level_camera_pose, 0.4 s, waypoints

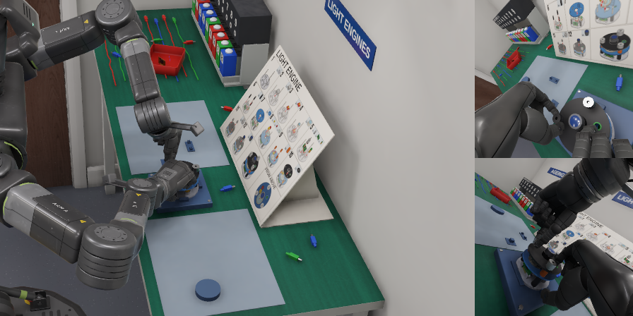R -55 1185 1429, 25 84 48, 38 -54 75, 29, tips 15 17 124, 15 77 126, 7 44 75, -10 40 66, -21 39 60. L -78 1161 1509, 0 100 1, -24 0 -97, 5, tips 16 -32 124, 16 -59 125, 7 -45 63, -10 -43 56, -22 -42 50. Base. Camera 1246, 5 60 79, 100 -8 0
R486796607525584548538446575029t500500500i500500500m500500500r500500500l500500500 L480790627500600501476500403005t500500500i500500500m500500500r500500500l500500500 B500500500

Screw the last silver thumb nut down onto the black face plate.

R486797607524585547539447575025i501494499m499500500 L481790627500600501415500447000t500489497i501511496m500501501
